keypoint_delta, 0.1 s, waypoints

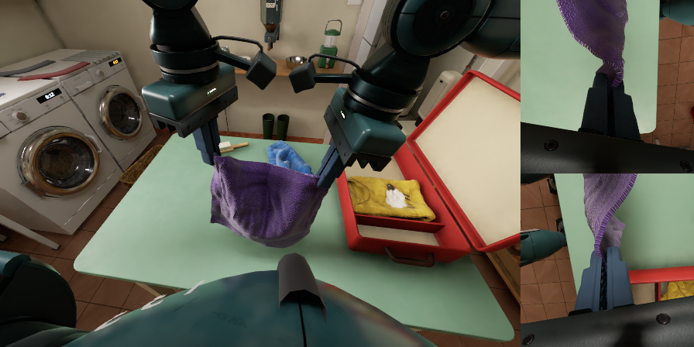R 103 228 212, -19 98 -1, 2 2 100, 3. L -78 203 239, 0 100 0, -47 0 -88, 3. Base. Head 9 46. Camera 507, 0 72 70, 100 0 0

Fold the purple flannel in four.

R495496501510501506511501497 L497504501504500503496500496 B500500500 E499500
